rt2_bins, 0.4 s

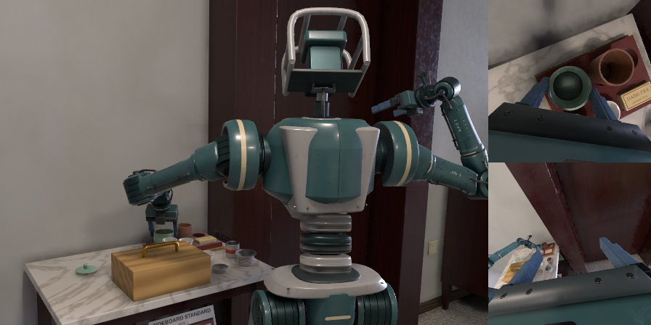R 293 -322 537, 82 46 -35, 45 -89 -10, 110. L 594 387 64, 41 -8 -91, -21 -98 -1, 76. Base. Camera -1120 431 582, 97 -19 -14, -19 -98 2

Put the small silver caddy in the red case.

0 128 128 128 128 128 128 0 128 128 132 128 128 128 45 128 128 128
